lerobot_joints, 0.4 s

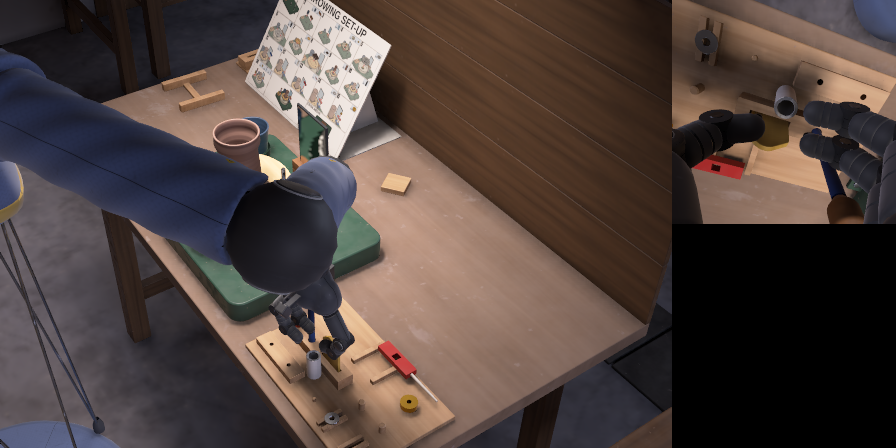R joints 92 69 -126 120 -59 -17 31, 520 -453 857, 1 0 -100, -28 96 0, 30, tips 0 -27 159, 15 25 160, -15 25 161. Torso joints 843. Base. Camera -58 -1430 2106, 41 64 -65, 84 -54 0
{"j1.pos": 92.1, "j2.pos": 68.9, "j3.pos": -126.2, "j4.pos": 120.4, "j5.pos": -59.2, "j6.pos": -16.5, "j7.pos": 30.7, "grip.pos": 19, "thumb_x.pos": 0.0, "thumb_y.pos": -27.3, "thumb_z.pos": 158.6, "index_x.pos": 15.2, "index_y.pos": 25.0, "index_z.pos": 160.1, "middle_x.pos": -15.2, "middle_y.pos": 24.8, "middle_z.pos": 160.5, "t1.pos": 843.0, "forward.pos": 0.0, "left.pos": 0.0, "turn_left.pos": 0.0}

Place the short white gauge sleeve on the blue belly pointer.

{"j1.pos": 87.5, "j2.pos": 68.6, "j3.pos": -123.1, "j4.pos": 118.6, "j5.pos": -58.5, "j6.pos": -17.0, "j7.pos": 29.4, "grip.pos": 19, "thumb_x.pos": 0.0, "thumb_y.pos": -26.4, "thumb_z.pos": 158.6, "index_x.pos": 15.2, "index_y.pos": 24.4, "index_z.pos": 160.2, "middle_x.pos": -15.2, "middle_y.pos": 24.5, "middle_z.pos": 160.6, "t1.pos": 843.3, "forward.pos": 0.0, "left.pos": 0.0, "turn_left.pos": 0.0}
